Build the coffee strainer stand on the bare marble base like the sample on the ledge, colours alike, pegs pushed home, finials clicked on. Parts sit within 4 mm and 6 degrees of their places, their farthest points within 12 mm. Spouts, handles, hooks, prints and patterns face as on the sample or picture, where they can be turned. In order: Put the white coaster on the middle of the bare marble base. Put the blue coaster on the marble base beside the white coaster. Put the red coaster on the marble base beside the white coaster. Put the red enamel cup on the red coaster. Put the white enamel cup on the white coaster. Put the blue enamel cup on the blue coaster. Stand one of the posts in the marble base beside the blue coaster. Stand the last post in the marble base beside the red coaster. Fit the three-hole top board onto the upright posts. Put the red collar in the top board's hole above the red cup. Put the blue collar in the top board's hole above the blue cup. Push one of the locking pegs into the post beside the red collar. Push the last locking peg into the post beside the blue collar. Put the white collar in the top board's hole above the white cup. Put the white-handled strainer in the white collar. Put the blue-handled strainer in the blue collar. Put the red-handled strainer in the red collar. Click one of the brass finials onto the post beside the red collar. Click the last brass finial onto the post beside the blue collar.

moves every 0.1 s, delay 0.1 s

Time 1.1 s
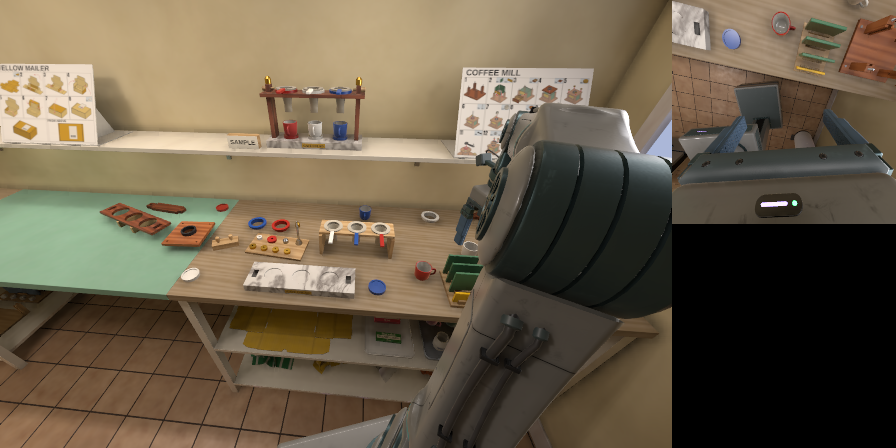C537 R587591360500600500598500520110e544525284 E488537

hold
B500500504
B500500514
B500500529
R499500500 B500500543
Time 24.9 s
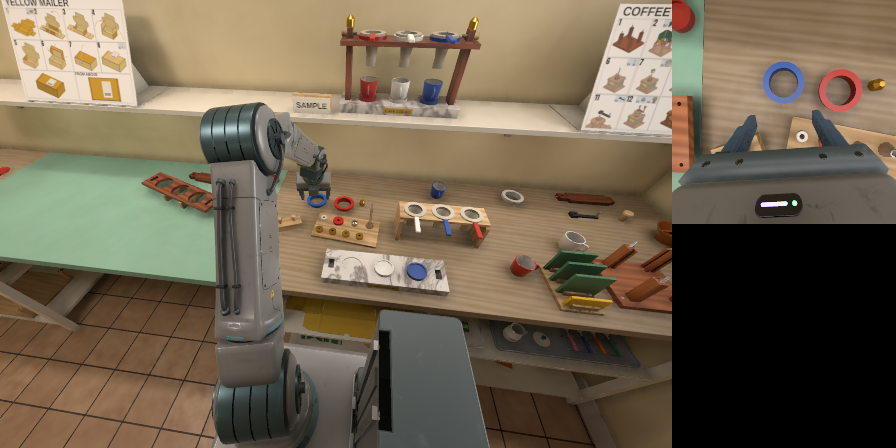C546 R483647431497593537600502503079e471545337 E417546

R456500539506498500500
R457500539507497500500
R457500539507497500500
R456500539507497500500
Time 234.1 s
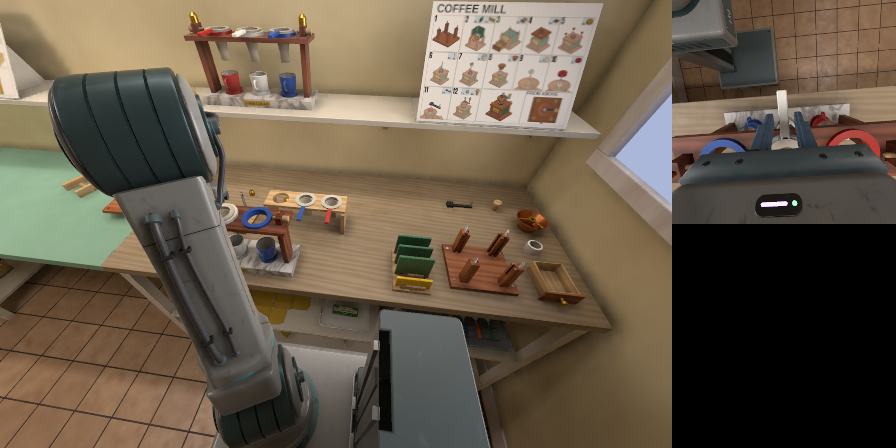C546 R424617360497597475401500513028e463526304 E417546

R508473513501500499500
R516470521502500499500
R527483527503500500500
R538500531505500500500
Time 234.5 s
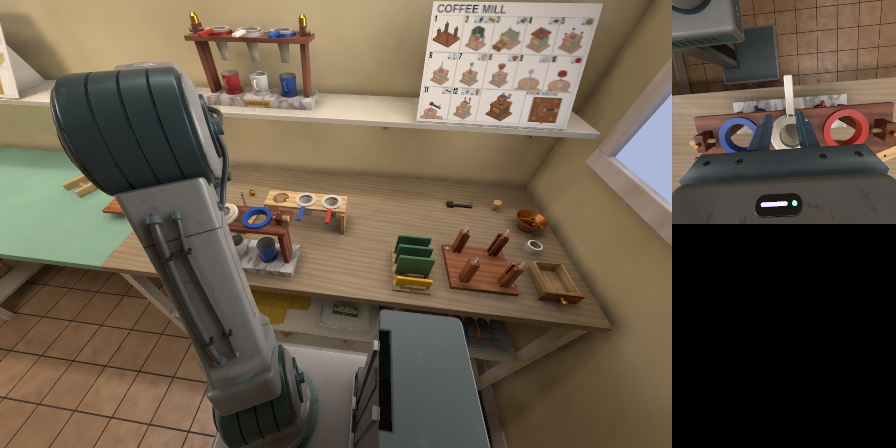C546 R429606367497597477401500513032e465525303 E417546

R543511533506500499500
R543514532506500499500
R543515532506500499500
R543514532507500499500
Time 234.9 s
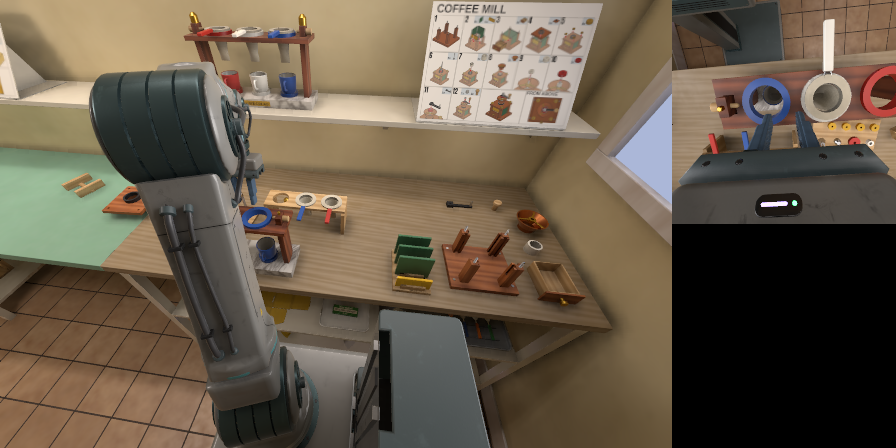C546 R447611380498599485401500514032e468527307 E417546

R543515532507500499500
R542515531507501499500
R542518531506501499500
R539522529506500499500
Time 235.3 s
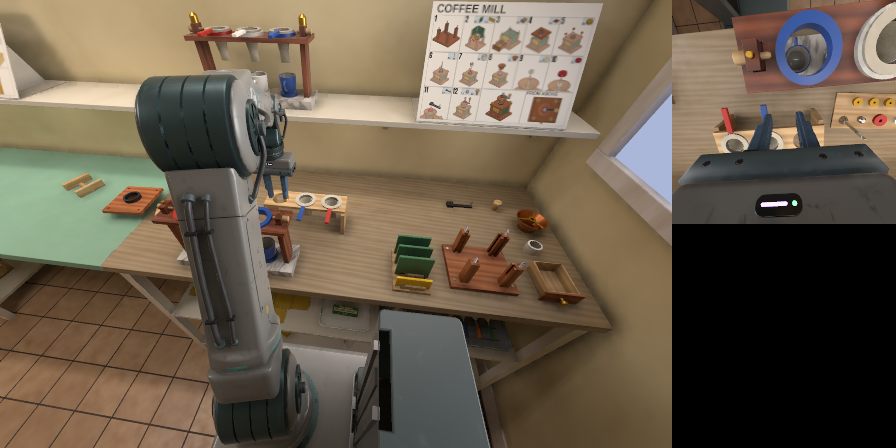C546 R465617394499600494401500514032e471529314 E417546

R529531521505500499500
R518537513503500499500e510511518
R508532506e511509514
R503522502e510505508
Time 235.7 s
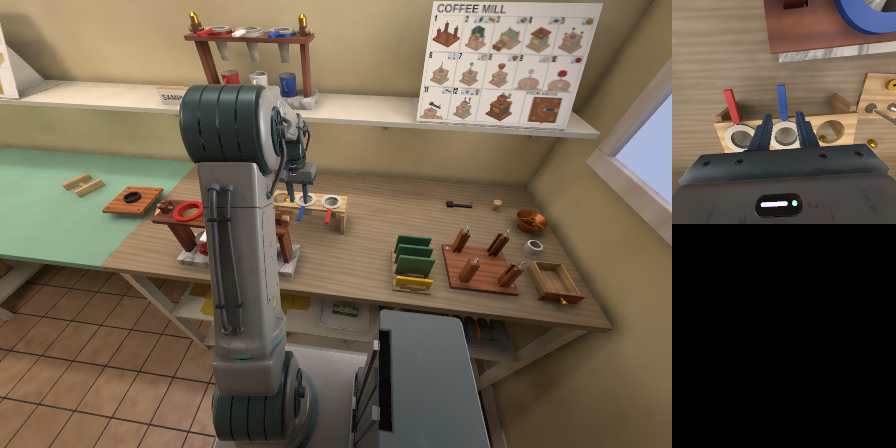C546 R476631402500600499401500514032e476534322 E417546

R500510499e506502503
R499503499
hold
hold
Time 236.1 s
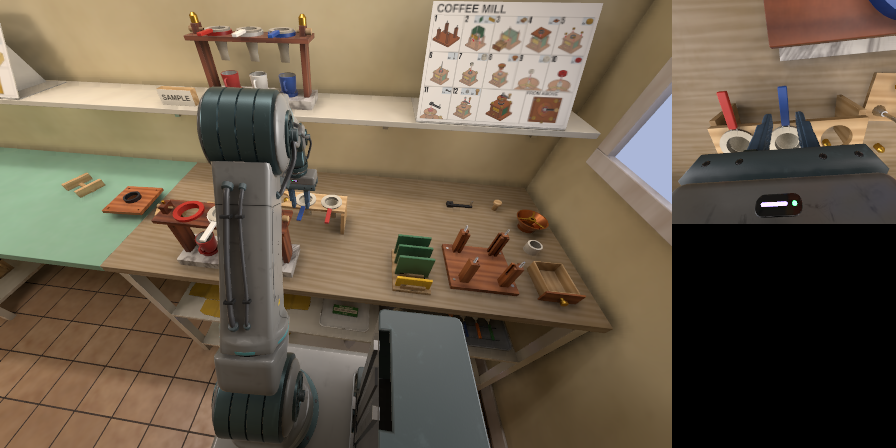C546 R476635402500600500401500514032e478536325 E417546

R500507500e504502503
R500514501e508504506
R500517502e507505508
R499514501e506505506
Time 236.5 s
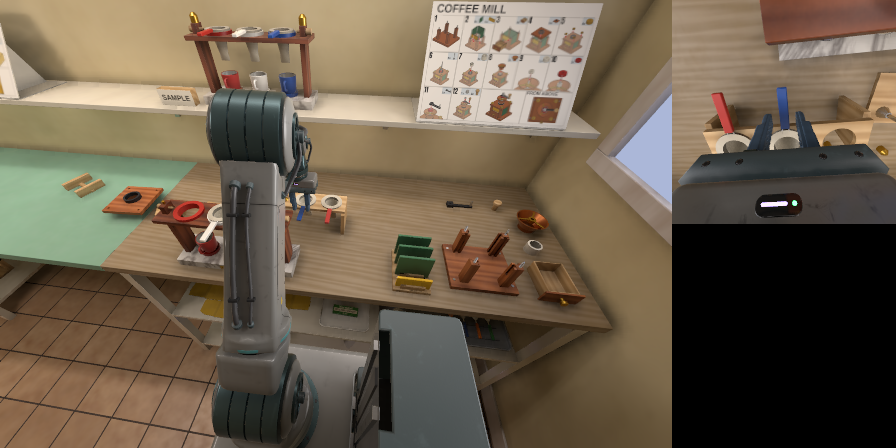C546 R476639403500600500401500514032e480537326 E417546

R499509500
hold
hold
hold
R500499500501500500477
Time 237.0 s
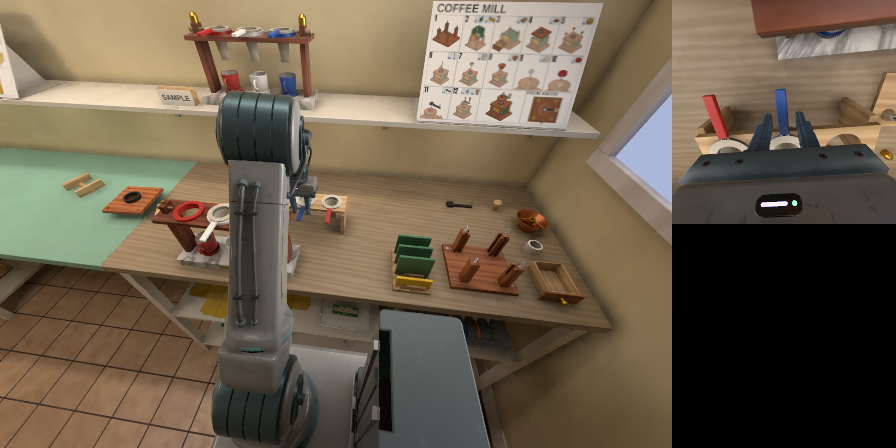C546 R476641403500600500401500515032e482538328 E417546

hold
R500500500500500500500
hold
R500495500
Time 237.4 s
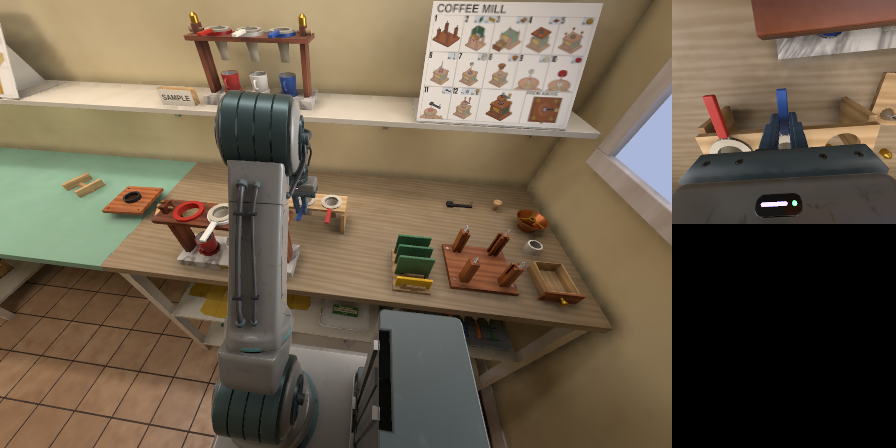C546 R476641403500600500401500515012e482538328 E417546

R500486500
R500472500
R500459500
R499449499
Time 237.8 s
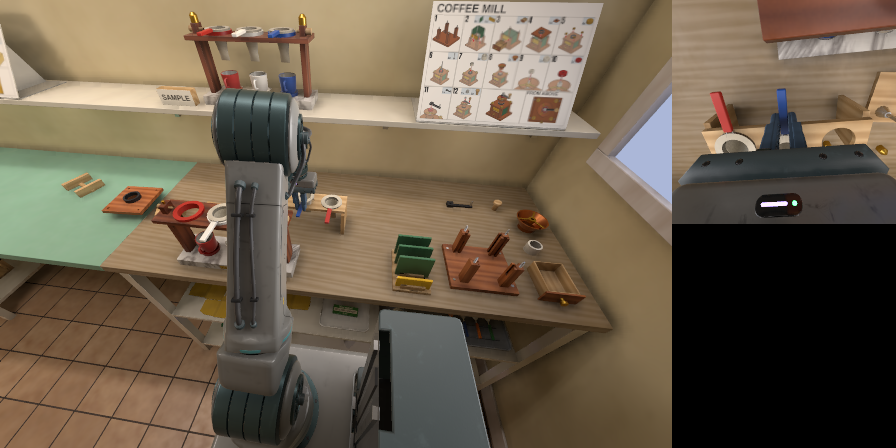C546 R476636403500600500401500515011e481536325 E417546

R497446497
R491447491500500499500
R484450484
R477455477499499498500
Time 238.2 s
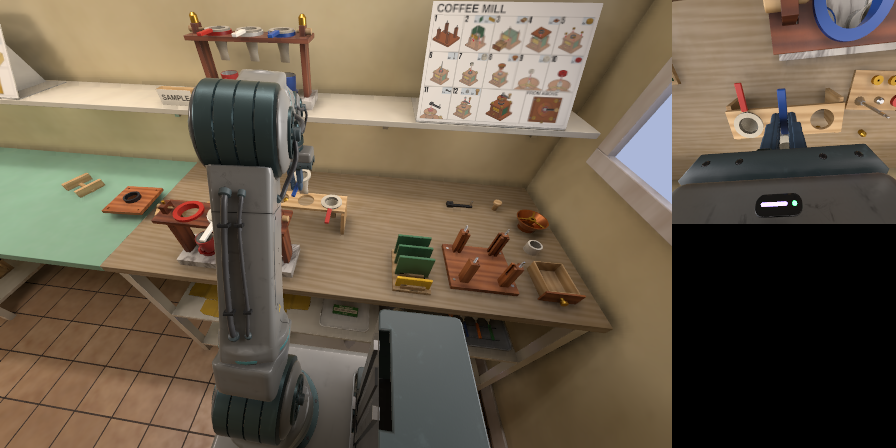C546 R474613401501600500401501514011e480531317 E417546

R473461470
R471471464
R470483458500500499500
R471493453
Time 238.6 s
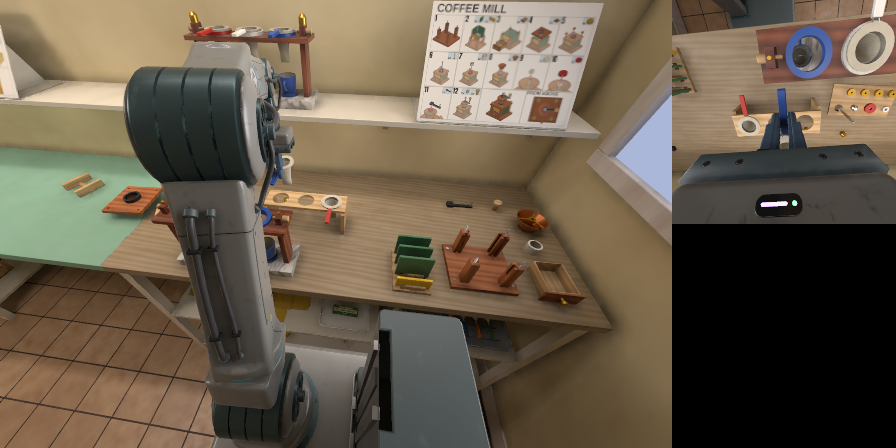C546 R464597389503600500401503514010e475525303 E417546

R473498451500500501500
R477497451
R482494452499501502500
R486497462499500502500
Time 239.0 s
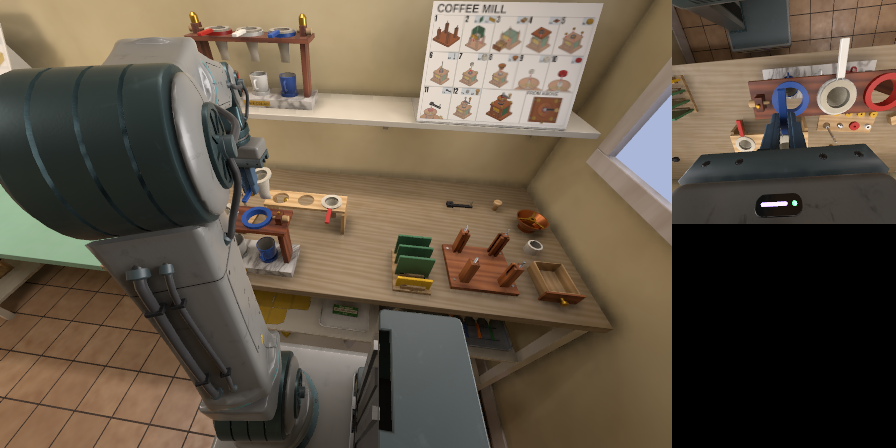C546 R452595369503600500401502514010e473521285 E417546

R493506478499500502500
R497510492
hold
R500501500
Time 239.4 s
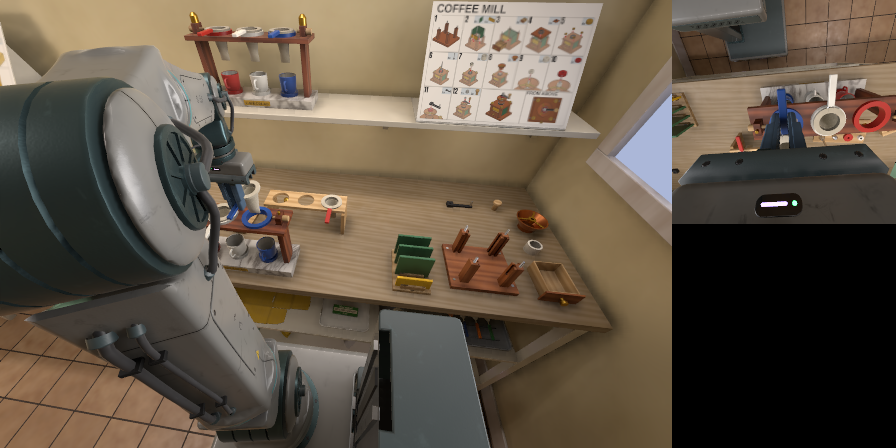C546 R448596357500600499401500514010e473520275 E417546

hold
hold
hold
R500507500
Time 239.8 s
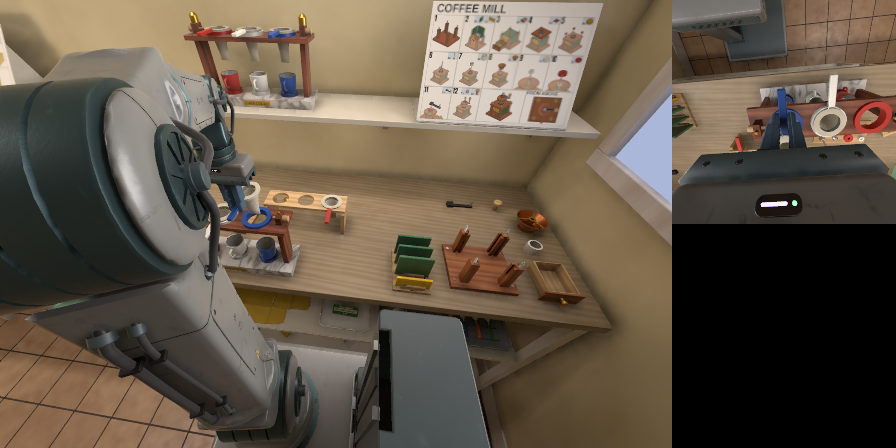C546 R448596358500600499401500514010e473520276 E417546

R500515501
R501524502500499500500
R501529502
R501531501500499500500
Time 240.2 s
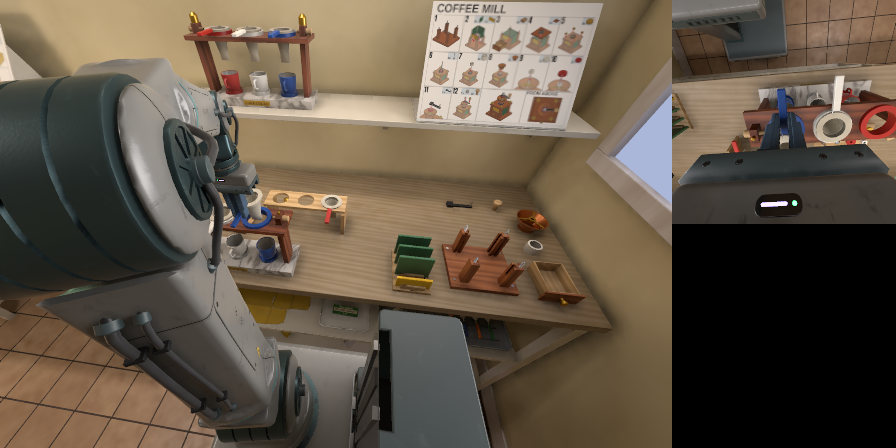C546 R449604358500600499401500513010e473520278 E417546

R501528501501499500500
R501522501
R500515501500499500500
R500511500
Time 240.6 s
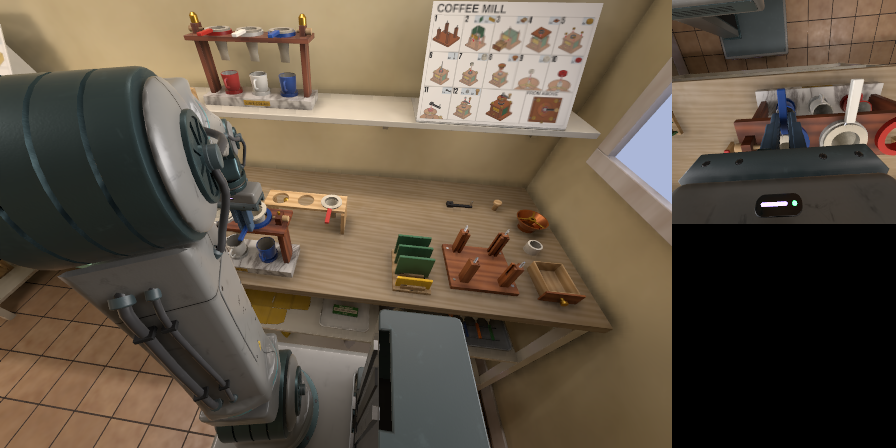C546 R449615359500600500401500512010e472520282 E417546

R500509500
R500506500
hold
hold
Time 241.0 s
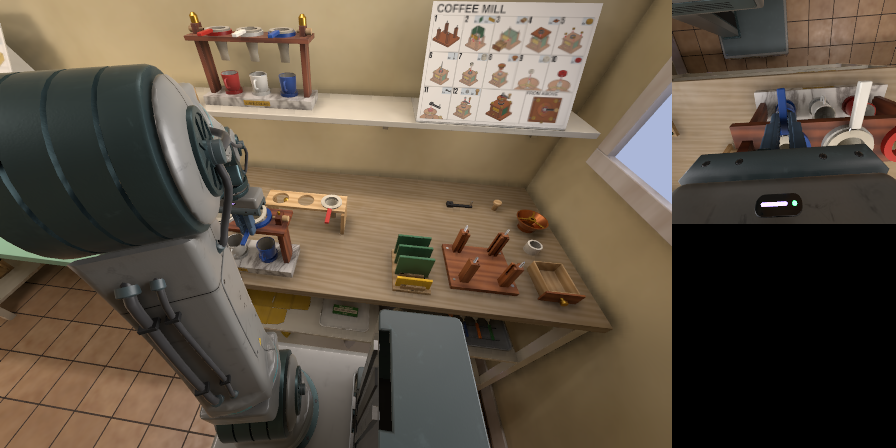C546 R449618359500600500401500512010e472520284 E417546

hold
R500500500500500500518
hold
hold
hold
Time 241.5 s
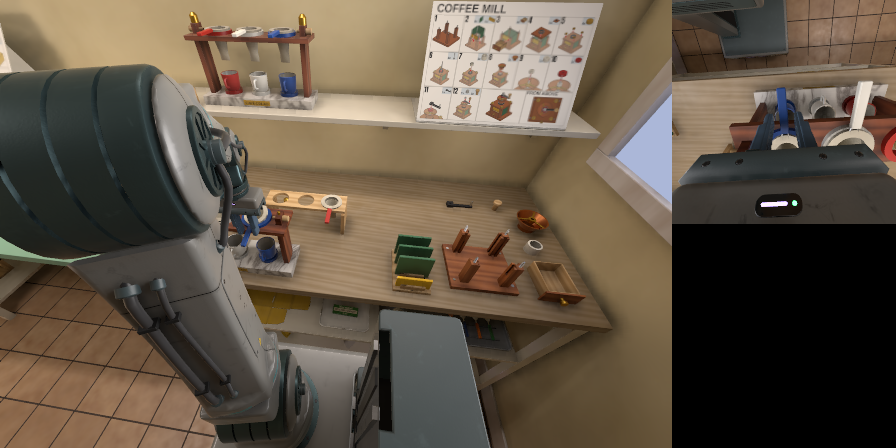C546 R449618359500600500401500512028e472520284 E417546

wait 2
R500491500
R500480500500501500504
R502468502500504500500
R505463504500508500500
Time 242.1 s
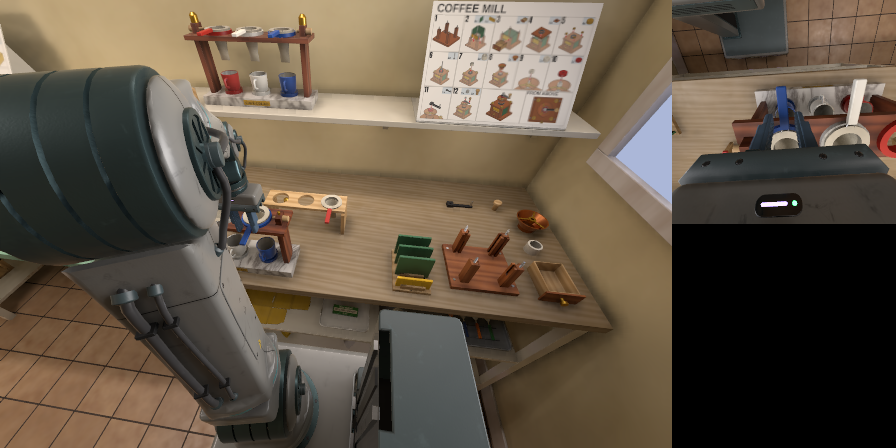C546 R449612359500600500401500513032e473520281 E417546

R508474506500514500500
R509490508500518500500
R510500510500519500500
R511503509500519500500
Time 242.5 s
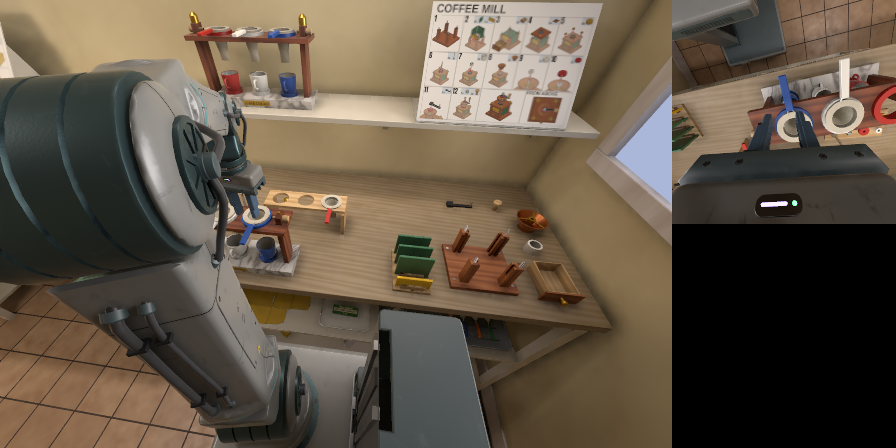C546 R452603361500600500405500530032e473520280 E417546

R511503508500520500500
R511502509500520500500
R510502509500519500500
R510503509500519500500
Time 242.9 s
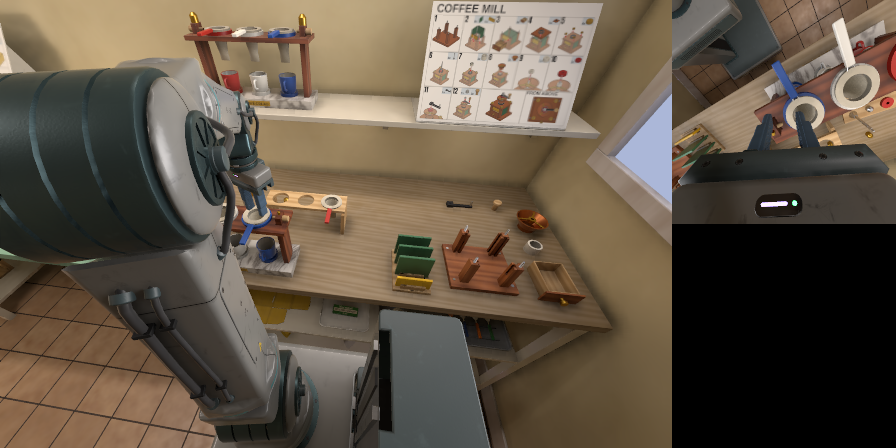C546 R456604365500600500417500556032e473520283 E417546

R511503508500519500500
R511502509500519500500
R510502509500519500500
R510502508500519500500
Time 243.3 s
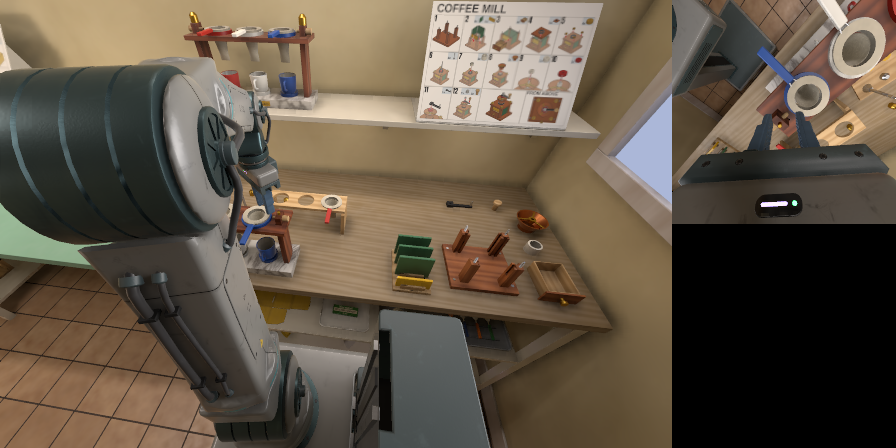C546 R461605369500600500436500577032e474521286 E417546

R511502508500519500500
R511501508500519500500
R510500509500520500500
R510500509500520499500e505501508
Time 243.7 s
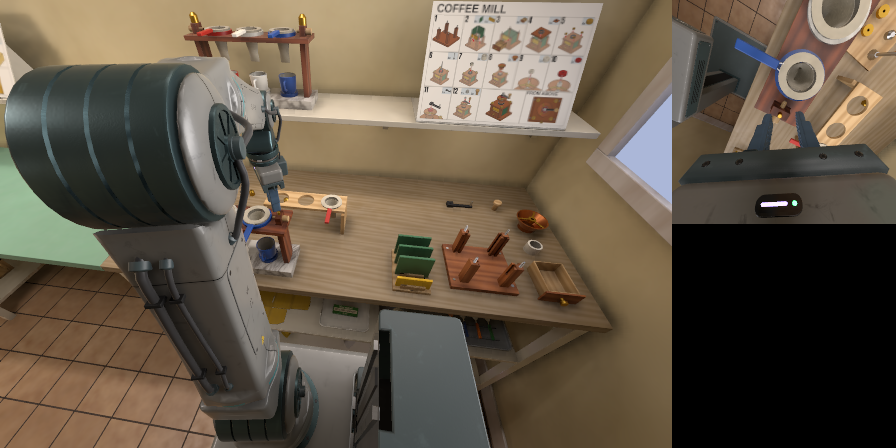C546 R465606372499600500461500592032e474521289 E417546

R510500509500519499500
R512500509500519500500
R510500508500519500500
R510500508500519500500
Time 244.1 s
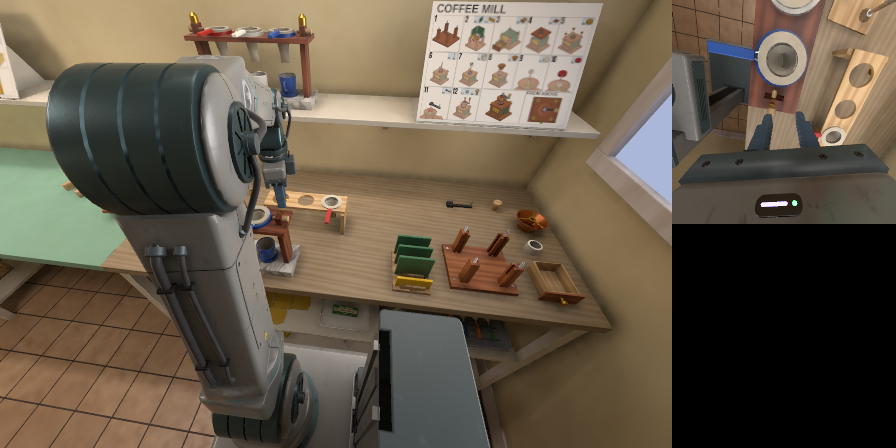C546 R470606376500600499489501599032e476522293 E417546

R511500509501519500500
R511500509501519500500
R510500509500519500500
R510500508500519500500
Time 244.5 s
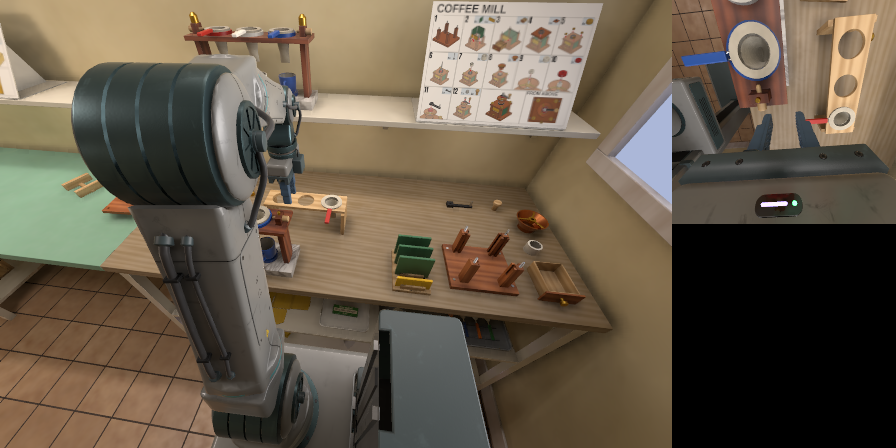C546 R474606380499600500517500598032e477523296 E417546

R511500509500519499500
R511500508500519499500
R510500509500519500500
R510500509500520500500
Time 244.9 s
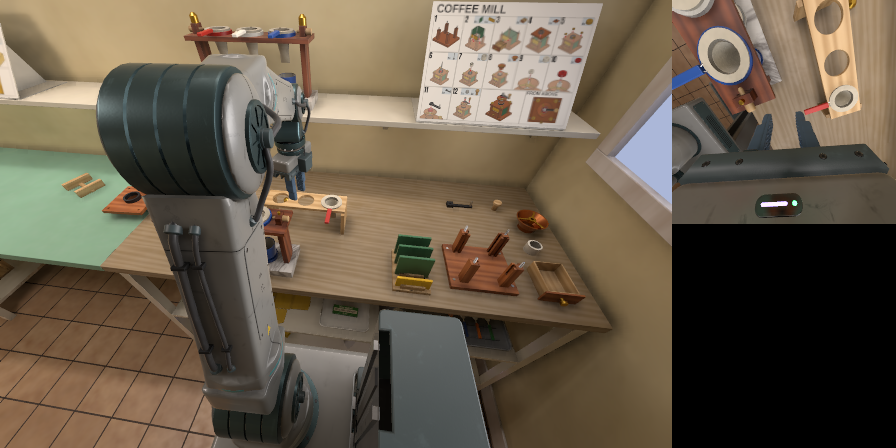C546 R479606383500600500544500590032e477524299 E417546

R511501508500520500500
R510502508500519500500
R510505508500519500500
R510508509500519500500
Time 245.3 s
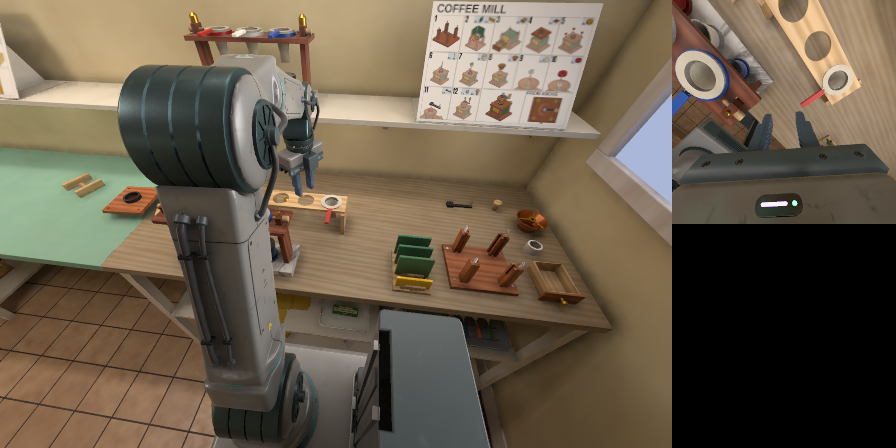C546 R483607387500600500568500573032e478525303 E417546

R511510509500519500500
R511510509500519500500
R510510508500519500500
R511510509500519499500
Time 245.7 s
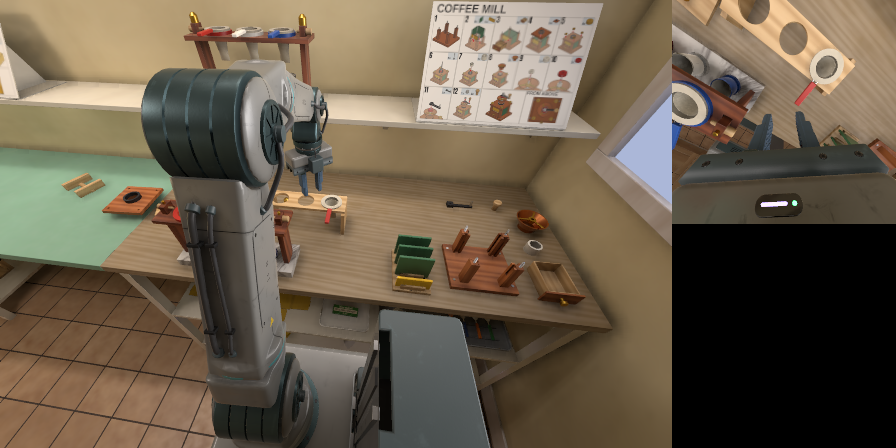C546 R488611391499600500586501551032e478527308 E417546

R511510509500519499500
R510510508500519500500
R510510508501519500500
R510511508501520500500
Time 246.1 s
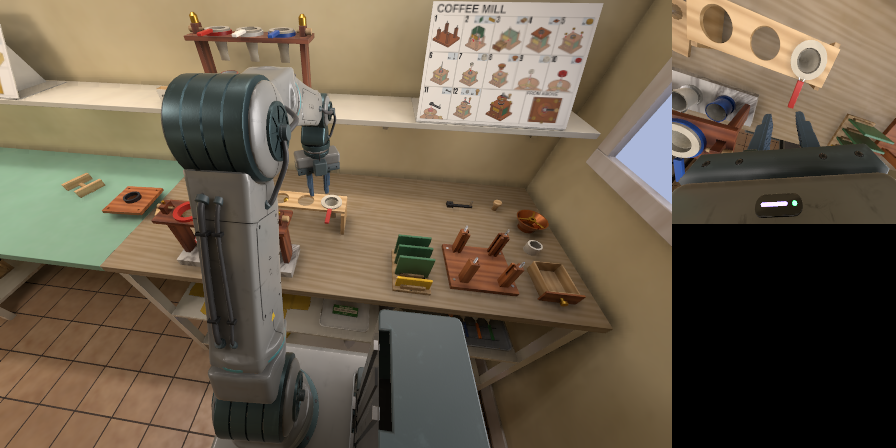C546 R493616395500600499598500521032e479529314 E417546

R510512509500519500500e505506512
R511516508500518500500
R509527507500515500500
R505537504500511500500
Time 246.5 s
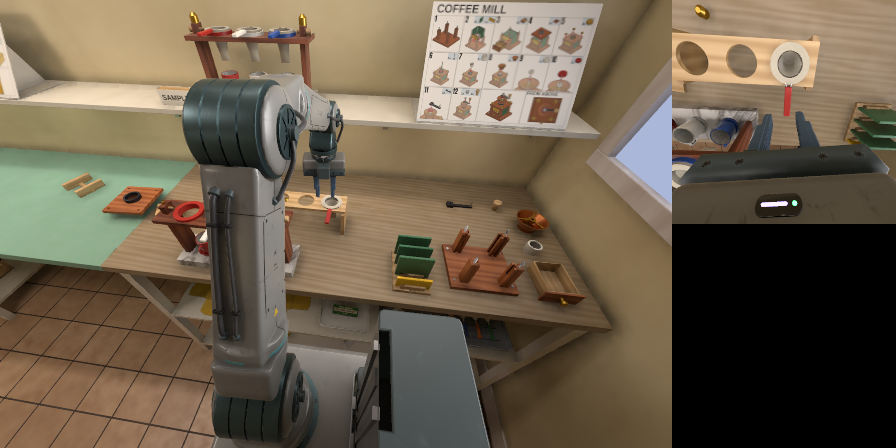C546 R497621398500600500600500496032e480531318 E417546

R502534502500506500500
R502523501
R500511499
hold
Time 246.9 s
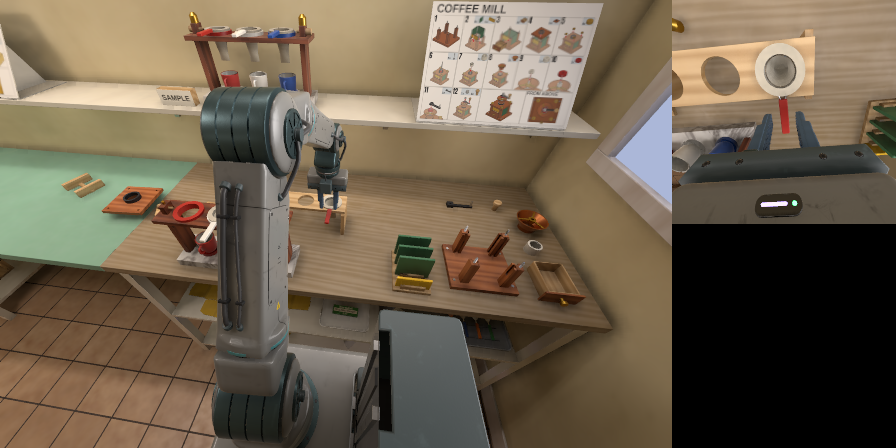C546 R498634400499600500599501485032e481535324 E417546

R500500500
hold
R500501500
R500508501
R500515501500500499500
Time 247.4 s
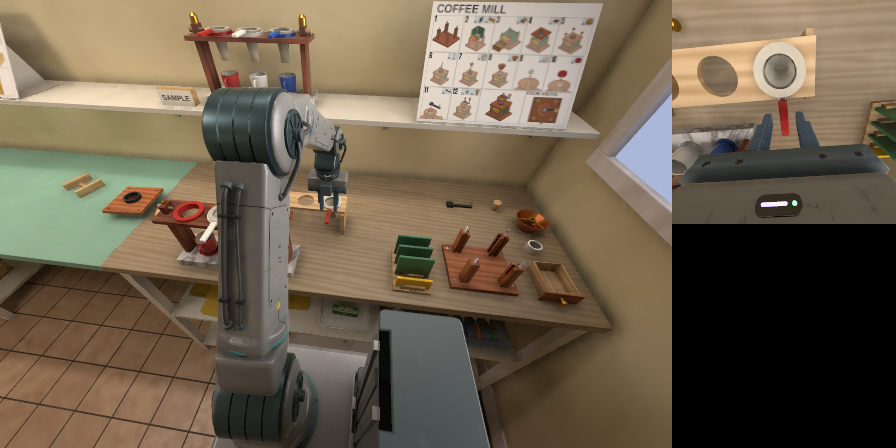C546 R498635400499600500599501486032e481536325 E417546

R500518501
R500515501
R500509500
hold
